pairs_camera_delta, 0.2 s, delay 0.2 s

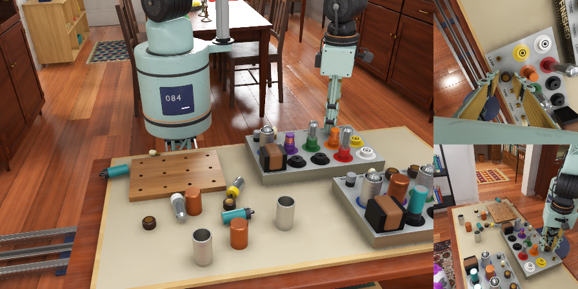R 343 -69 1113, 5 86 52, -36 50 -79, 41. Base. Camera 617, -3 -86 -52

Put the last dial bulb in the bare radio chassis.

position x=-2 y=-16 z=-9 rotation rx=+1.3 ry=-0.5 rz=+0.7 grip=-1 | base forward=+0 left=+0 turn_left=+0.0
